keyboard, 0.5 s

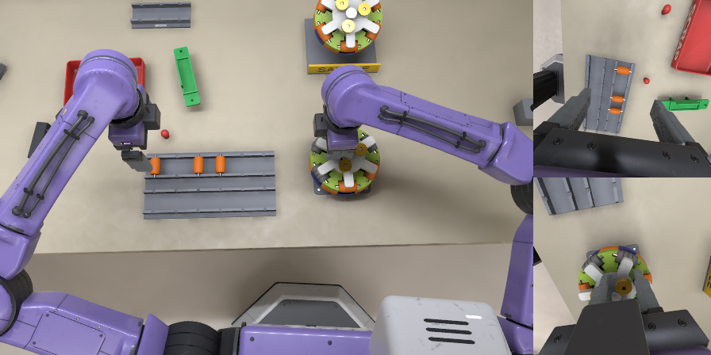R 131 865 328, 0 100 0, -5 0 100, 38. L -219 788 306, 0 100 0, -3 0 100, 94. Base. Camera 963, 0 96 29, 100 0 0

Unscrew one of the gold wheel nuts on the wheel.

R> d5 w8 e59 x6
